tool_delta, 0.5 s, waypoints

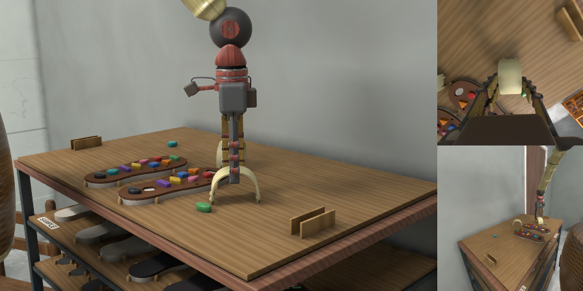R 22 288 982, 0 100 0, 1 0 -100, 53. Base. Camera 369, -1 24 97, 100 3 0

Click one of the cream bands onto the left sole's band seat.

R478473459500500514489 B500500500
